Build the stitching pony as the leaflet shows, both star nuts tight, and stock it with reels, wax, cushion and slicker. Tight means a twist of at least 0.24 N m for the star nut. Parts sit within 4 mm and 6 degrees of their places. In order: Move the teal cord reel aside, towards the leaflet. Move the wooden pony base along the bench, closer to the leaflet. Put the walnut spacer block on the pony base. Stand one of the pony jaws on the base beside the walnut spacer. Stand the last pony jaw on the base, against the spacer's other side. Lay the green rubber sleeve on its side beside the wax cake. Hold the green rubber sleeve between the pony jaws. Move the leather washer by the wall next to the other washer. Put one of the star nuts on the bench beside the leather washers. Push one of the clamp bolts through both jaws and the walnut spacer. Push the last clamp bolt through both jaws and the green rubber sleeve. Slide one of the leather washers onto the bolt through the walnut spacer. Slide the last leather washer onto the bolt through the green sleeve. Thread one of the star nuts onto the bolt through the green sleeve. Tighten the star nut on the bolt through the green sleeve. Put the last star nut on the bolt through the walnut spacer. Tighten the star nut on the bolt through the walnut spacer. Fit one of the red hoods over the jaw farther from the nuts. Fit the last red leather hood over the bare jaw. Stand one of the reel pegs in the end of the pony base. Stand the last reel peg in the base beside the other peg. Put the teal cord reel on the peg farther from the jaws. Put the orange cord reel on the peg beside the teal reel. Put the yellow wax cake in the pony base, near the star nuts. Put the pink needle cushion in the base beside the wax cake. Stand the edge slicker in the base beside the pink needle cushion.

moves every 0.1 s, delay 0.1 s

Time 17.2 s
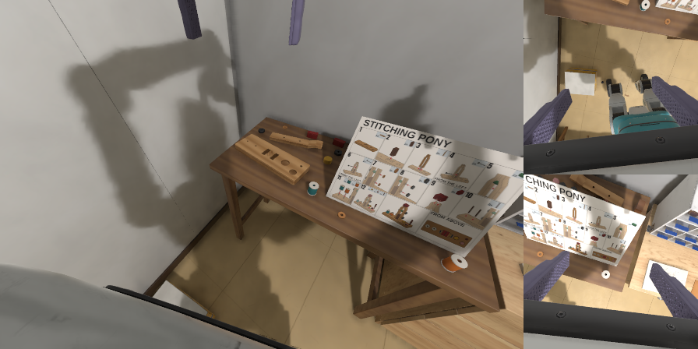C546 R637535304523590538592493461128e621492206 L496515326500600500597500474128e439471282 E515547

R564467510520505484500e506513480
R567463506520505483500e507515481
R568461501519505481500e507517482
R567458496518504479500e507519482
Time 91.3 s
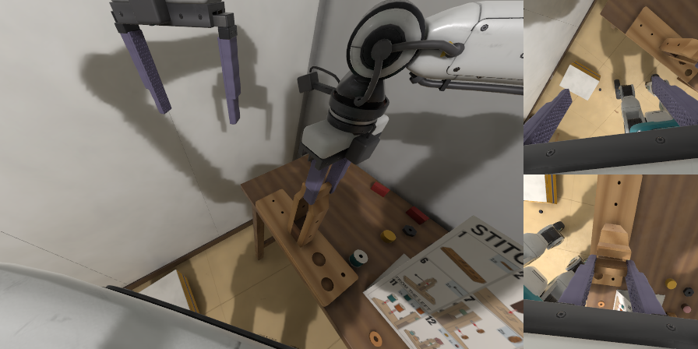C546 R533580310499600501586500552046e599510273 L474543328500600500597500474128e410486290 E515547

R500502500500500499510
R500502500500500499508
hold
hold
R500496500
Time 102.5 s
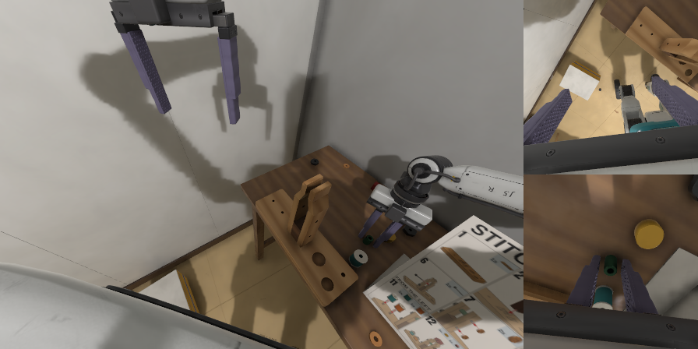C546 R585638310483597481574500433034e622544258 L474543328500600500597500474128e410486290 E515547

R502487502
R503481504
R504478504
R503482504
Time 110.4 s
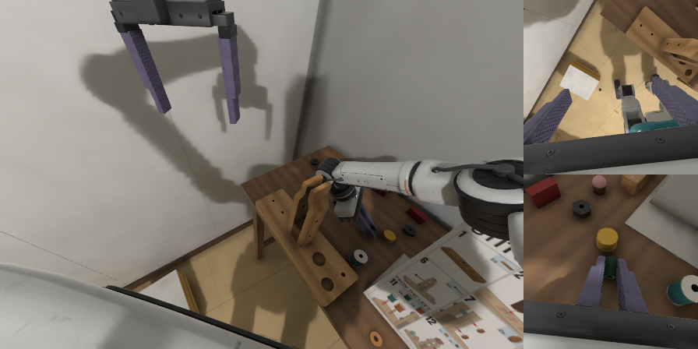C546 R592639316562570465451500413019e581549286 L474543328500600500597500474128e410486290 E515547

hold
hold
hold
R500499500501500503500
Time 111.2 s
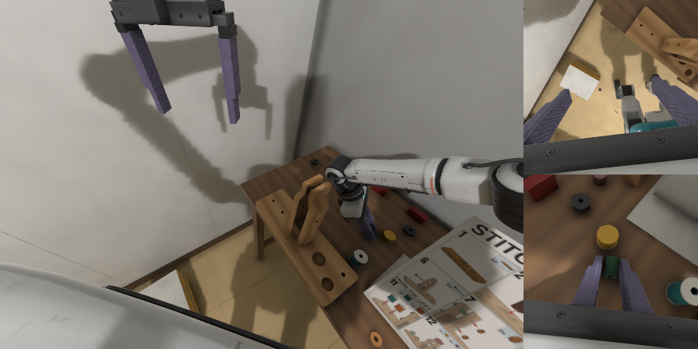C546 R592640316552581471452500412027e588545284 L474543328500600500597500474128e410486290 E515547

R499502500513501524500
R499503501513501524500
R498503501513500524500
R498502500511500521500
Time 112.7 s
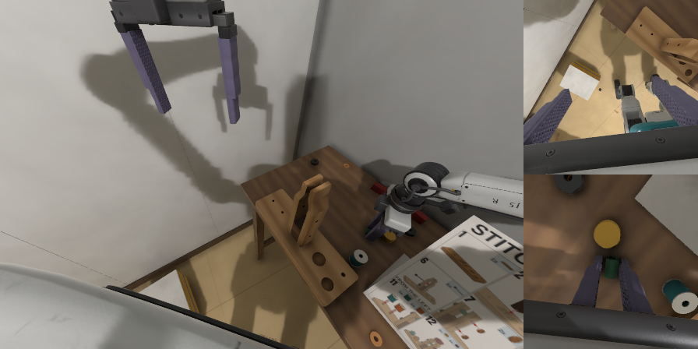C546 R591641316500600501452501412019e623540257 L474543328500600500597500474128e410486290 E515547

hold
R500497500
R500491500
R497480499
R492468497
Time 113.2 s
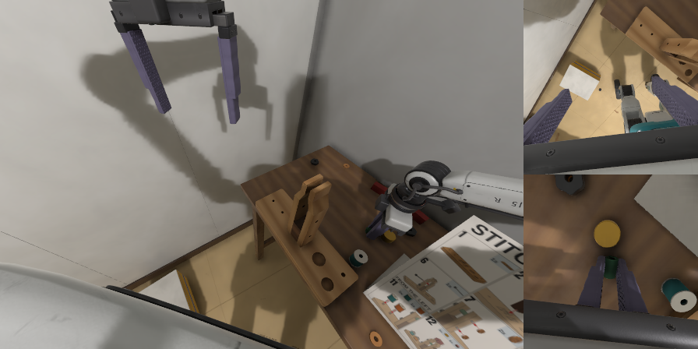C546 R591639316500600501452501412019e623539257 L474543328500600500597500474128e410486290 E515547

R486458494
R479453491e502475494
R475452488e499474497
R474451488e498475497
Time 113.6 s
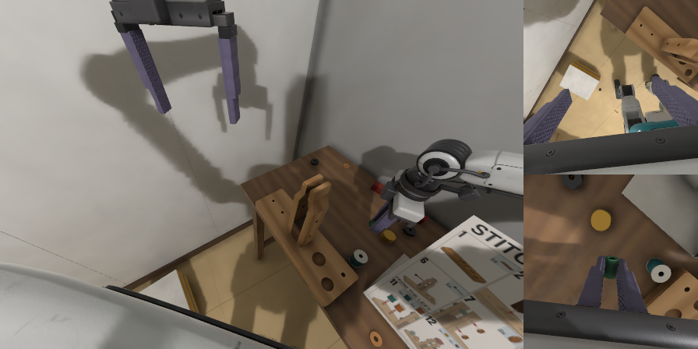C546 R585622314500600501452501413019e624531254 L474543328500600500597500474128e410486290 E515547

R474451488
R474451488
R474452489
R475453489
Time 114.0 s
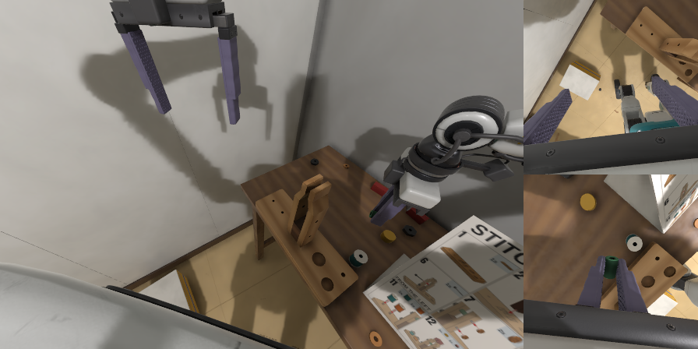C546 R573600308500600501452501412019e623520253 L474543328500600500597500474128e410486290 E515547

R479461490
R486473493
R493485497e496490500
R497495499
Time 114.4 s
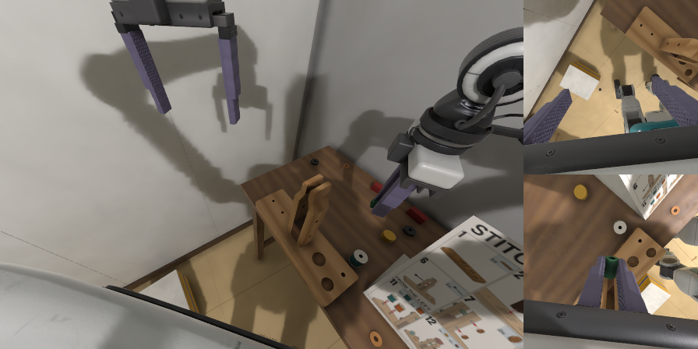C546 R564583304500600501452501412019e620513253 L474543328500600500597500474128e410486290 E515547

hold
hold
hold
B500500498
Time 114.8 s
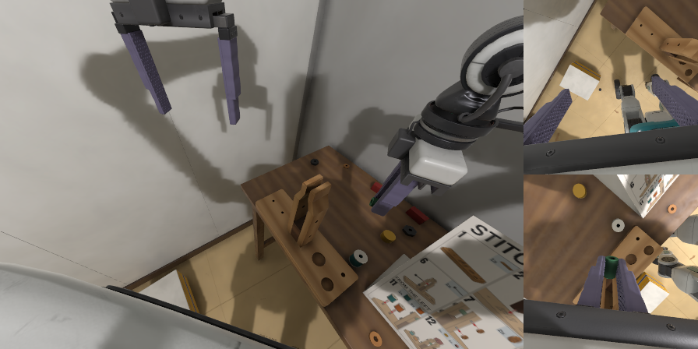C546 R563582304500600500452501412019e619511254 L474543328500600500597500474128e410486290 E515547

B501500492
B501500482
B502500472
R501500500 L501500500 B502500464
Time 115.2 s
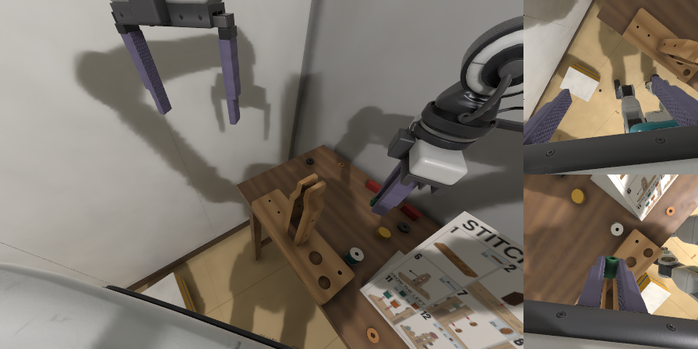C546 R564582304500600500452501412019e619511255 L474544328500600500597500474128e409486289 E515547

L501500500 B503500456
R501500499 L501500500 B503500448
B504500441
L501500500 B504500436
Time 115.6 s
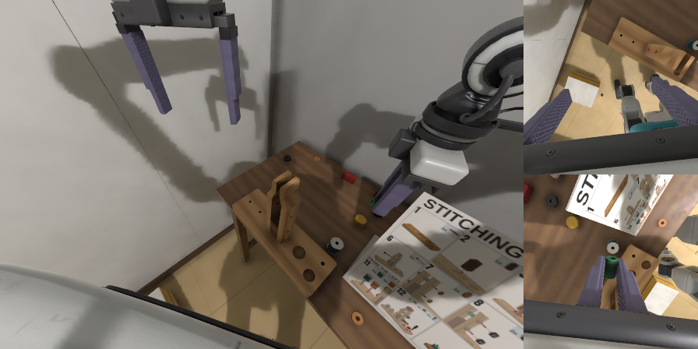C546 R564582304500600501452501412019e619511256 L474544328500600500597500474128e408486288 E515547

L501500500 B505499431
B505499426
B505500423
B505500421
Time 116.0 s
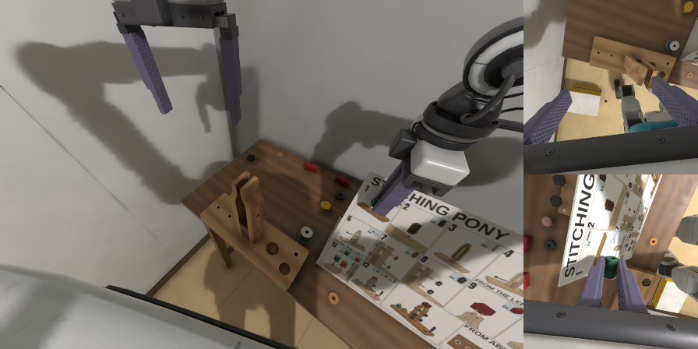C546 R564582304500600501452501412019e618511256 L474544328500600500597500474128e408486287 E515547

B505500421
B505499421
B505499422
B505500425
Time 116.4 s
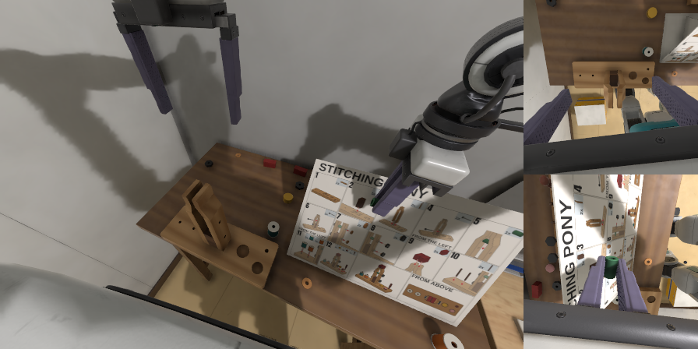C546 R564582304500600501452501412019e618511256 L474544328500600500597500474128e408486287 E515547

B505500429
B504500433
B504500438
B504500445
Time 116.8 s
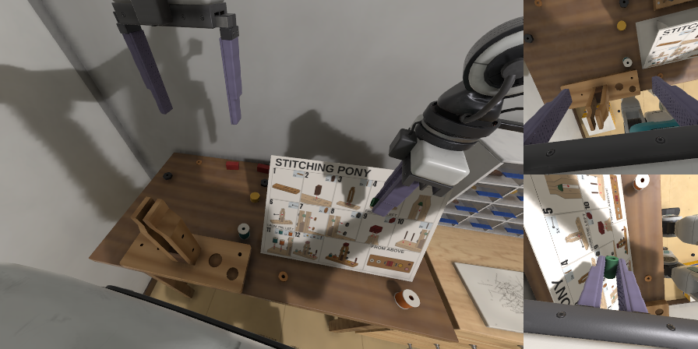C546 R564582304500600501452501412019e619511256 L474544328500600500597500474128e408486288 E515547

B503500453
L499500500 B502500461
B502500469
B502500477
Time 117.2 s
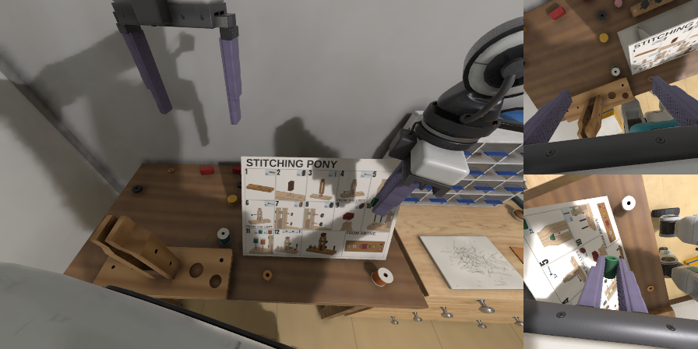C546 R564582304500600501452501412019e619511255 L474543328500600500597500474128e409486289 E515547

R499500501 B501500487
L499500500
hold
L499500500
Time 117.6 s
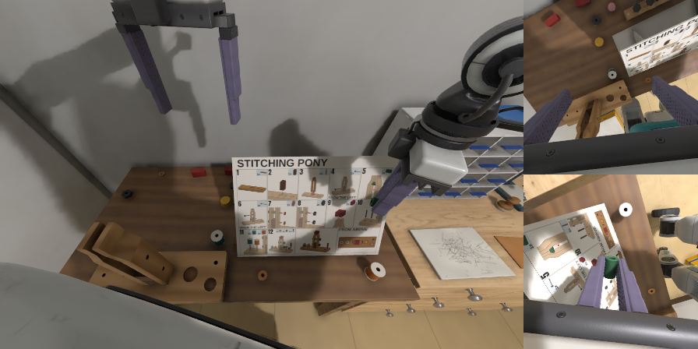C546 R564582304500600500452501412019e619511253 L474543327500600500597500474128e410486290 E515547

hold
hold
hold
L493507504501499500460
L485516510501497500460
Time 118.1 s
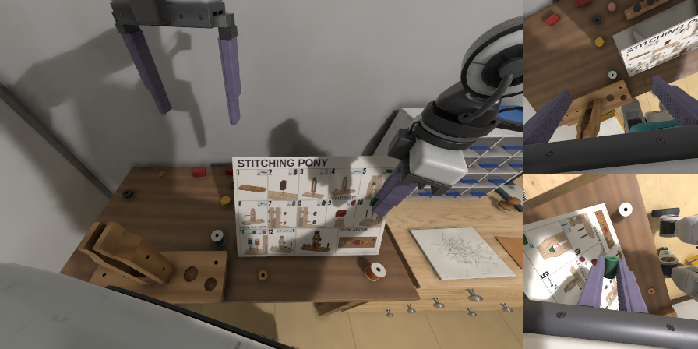C546 R564582304500600501452501412019e619511253 L474544328500600500597500474128e410486290 E515547

L475528519502494500460
L466538525503492501500e474527506
L461542527504492501460e472531505
L460543528504492501460e473535503
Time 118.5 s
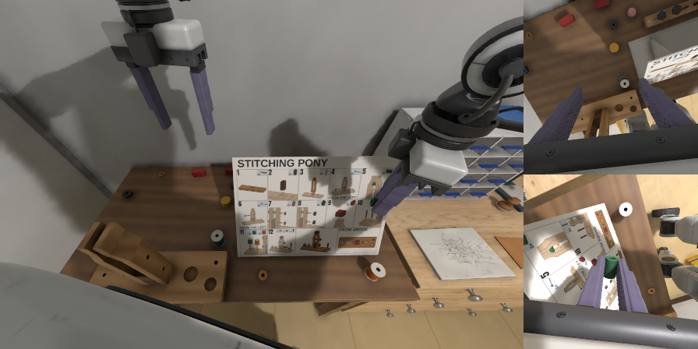C546 R564582304500600501452501412019e619511253 L461558337499600504599501484078e401494292 E515547

L461543528504492501473e476537503
L461543528504492501500e478536501
L461542528505492501500
L461542528505491501500e483530497
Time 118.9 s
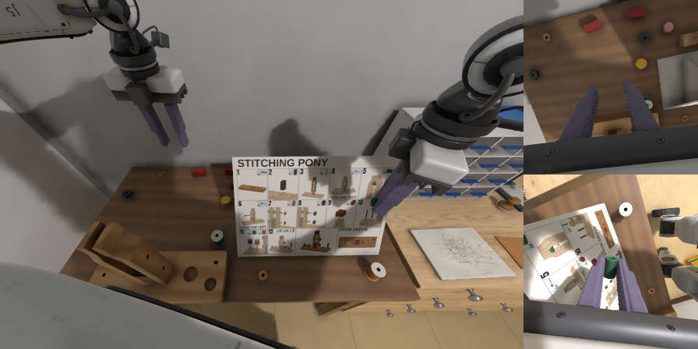C546 R564582304500600501452501412019e619511253 L444577349497600509600503496040e391509293 E515547

L461542528505491500500
L461543529505492500500
L461543529505492500500e492523498
L461542528505492500500e495521500
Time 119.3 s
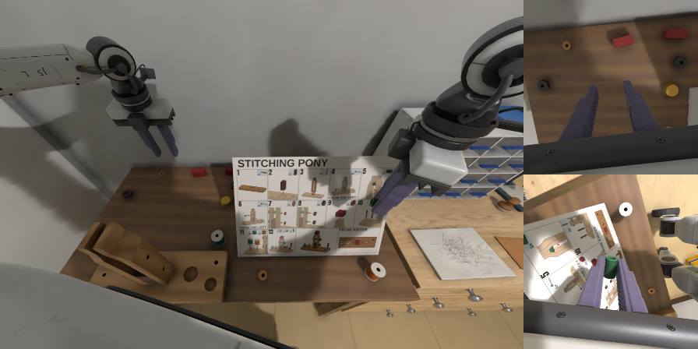C546 R564582304500600501452501412019e620511253 L427596361496599515600503509040e385521292 E515547

L461542528505492500500e498517502
L461542529505492500500
L461542529505492500500
L463541528505492500500
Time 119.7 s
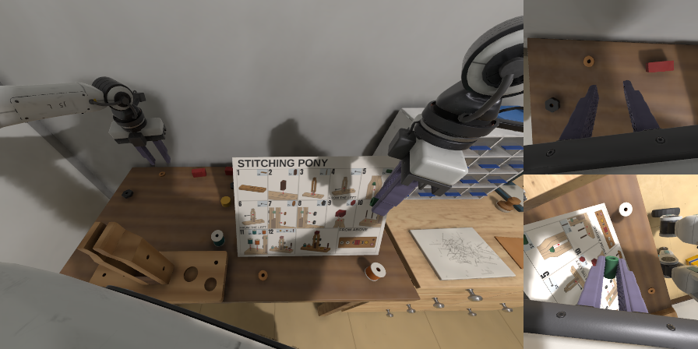C546 R564582304500600501452501412019e619511253 L409615373494598520598502522040e384529293 E515547

L469539524505493499500
L477536519504495499500
L488527512503497500500
L498517505
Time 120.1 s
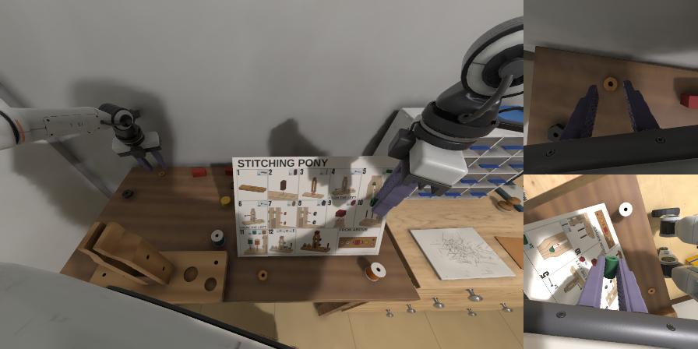C546 R564582304500600501452501412019e620511253 L396632382492597524595500531040e388536298 E515547

L502507502
L501502501
hold
hold
L500505500
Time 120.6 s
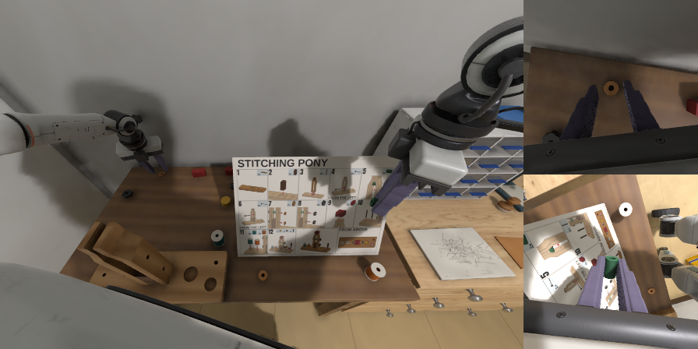C546 R564582304500600501452501412019e619511253 L396635383492597525595500531040e389538299 E515547

L500510501
L500513501
L501513500
L500508500
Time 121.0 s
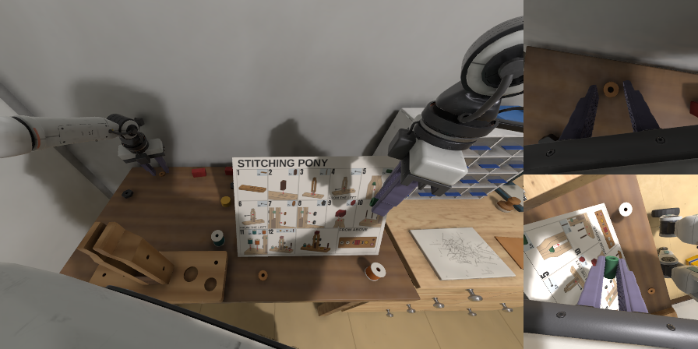C546 R564582304500600501452501412019e619511253 L396639383492597525595500531040e390540300 E515547

hold
hold
L500500500500500500460
hold
hold
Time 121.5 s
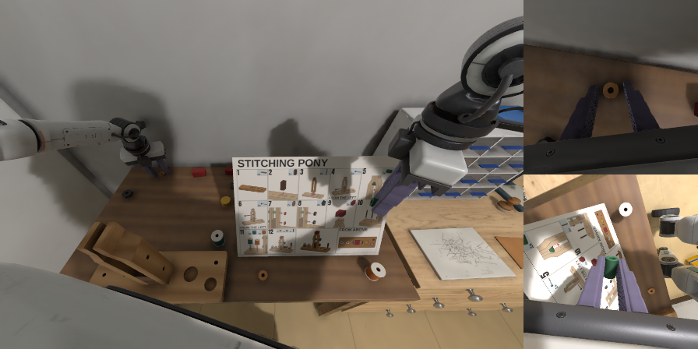C546 R564582304500600501452501412019e619511253 L396641383492597525595500531040e390541300 E515547

hold
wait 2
L501499500
L501493500
L501486498
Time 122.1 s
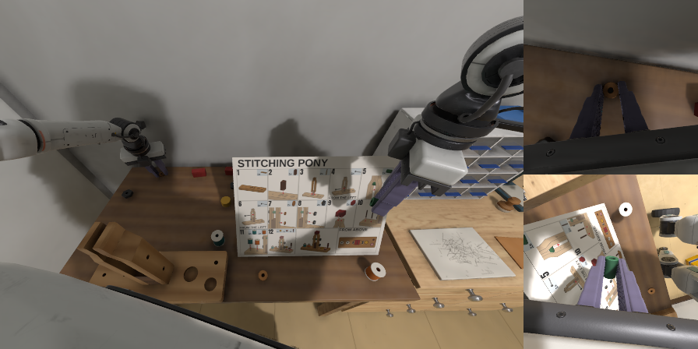C546 R564582304500600501452501412019e619511253 L396641383492597525595500531024e390541300 E515547

L509478489499497500500
L519472478499493500500
L529471466499490499500
L536474458499488499500
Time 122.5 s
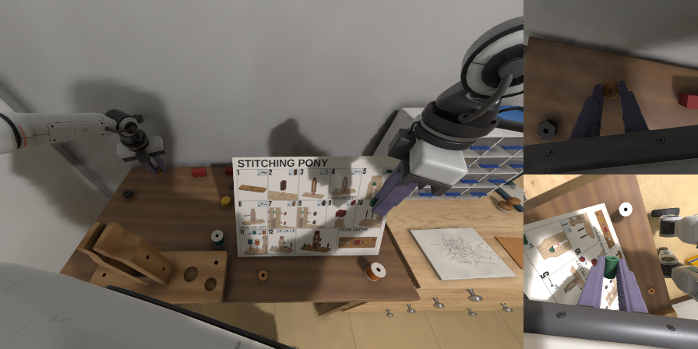C546 R564582304500600500452500412019e619511253 L400632378491597524593500536024e386536296 E515547

L539477455498487499500
L539478455498487499500
L540480455498487499500
L541483454498486500500
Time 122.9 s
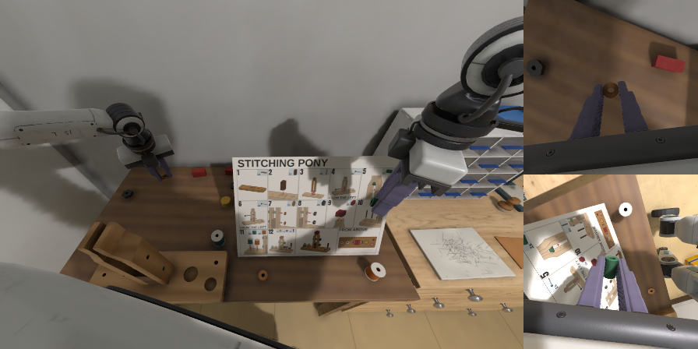C546 R564582304500600500452500412019e619511253 L417621359488597522585499553024e380533289 E515547

L543486454498486500500
L544489454498487499500
L545493454498487499500
L545497454499486500500e526489527
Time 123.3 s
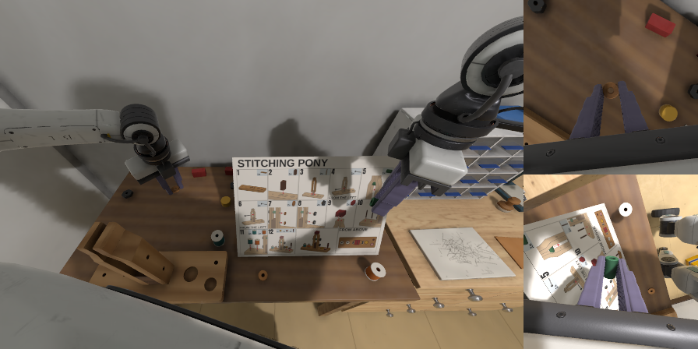C546 R564582304500600500452501412019e619511253 L435614339484597518573499569024e382531291 E515547

L546499454499486500500e533487531
L546499454499487500500
L545503453499487500500
L545507454499486500500
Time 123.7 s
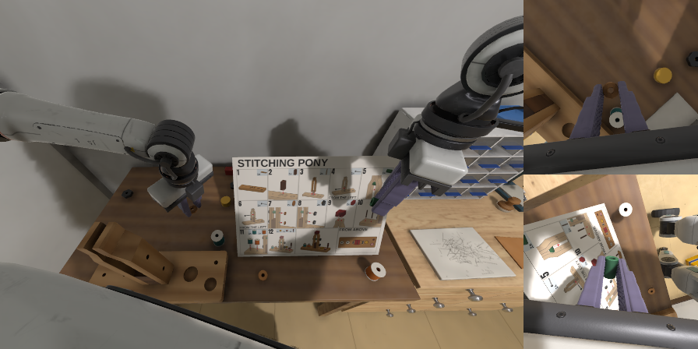C546 R564582304500600500452501412019e619511254 L455613319480597514557500582024e397526304 E515547

L544514455499486500500
L542521455499486500500e566513525
L540529457499487500500
L536534460500487500500
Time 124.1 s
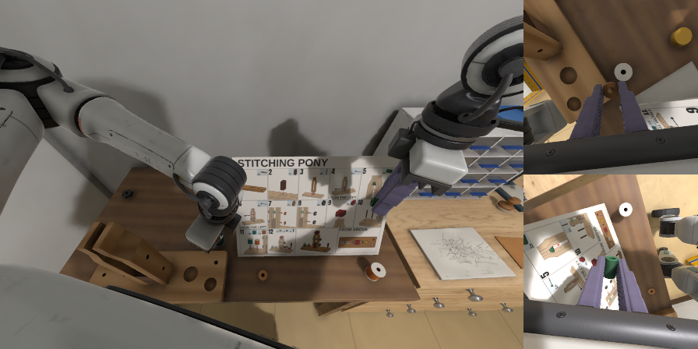C546 R564582304500600500452501412019e619511253 L474618299476597510538500592024e424529318 E515547

L531536466500489499500
L524534473500491499500
L514526484
L505517495
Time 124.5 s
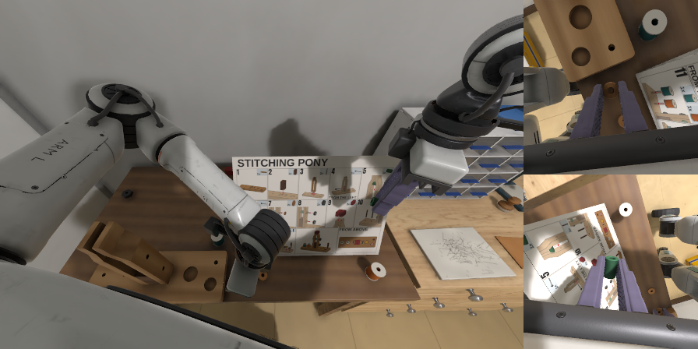C546 R564582304500600501452501412019e619511253 L487633284474596506522500598024e447542321 E515547

L500509500
hold
hold
hold
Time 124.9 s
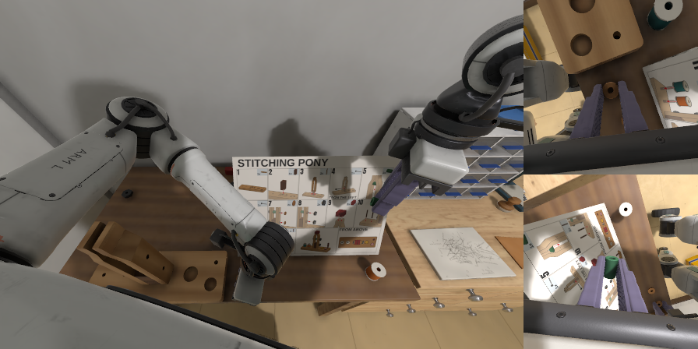C546 R564582304500600501452501412019e619511253 L489638283475597506521500598024e449545320 E515547

L500503500
L500506500
L500507500
L500506500500499500500
hold
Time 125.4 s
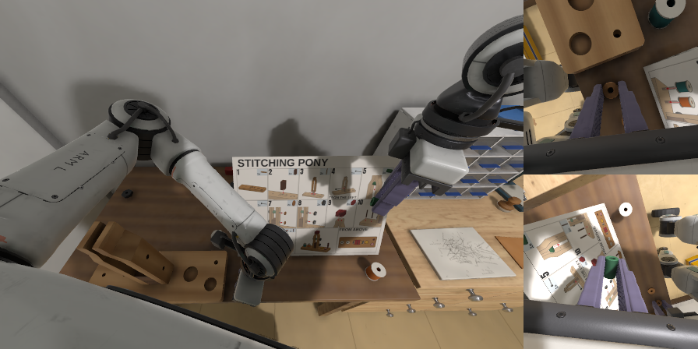C546 R564582304500600501452501412019e619511253 L489640283475597506521500598024e449547320 E515547

hold
hold
L500500500500500500526
hold
hold
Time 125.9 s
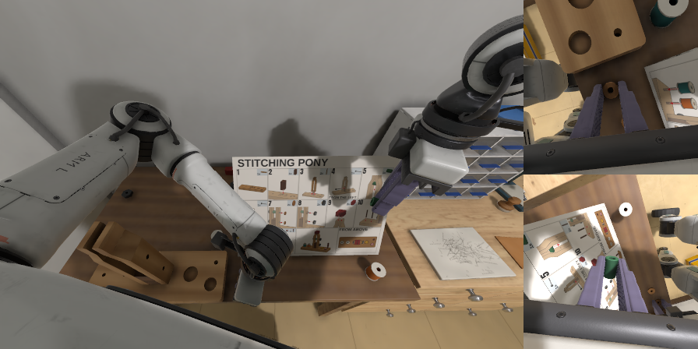C546 R564582304500600501452501412019e619511253 L489641283475597505520500598024e449547320 E515547

hold
hold
hold
L501497500
L503490499
